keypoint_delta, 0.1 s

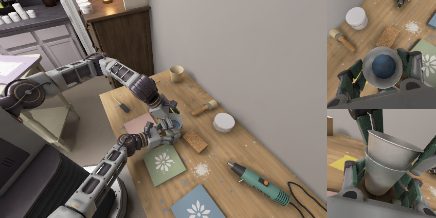R 30 631 374, 85 26 46, 48 -2 -88, 80. L 35 562 376, 51 86 -6, -10 -1 -100, 87. Camera 672, -2 78 63, 100 2 0

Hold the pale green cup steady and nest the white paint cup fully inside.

R500500500501500496497500504 L501503500500501505499500496
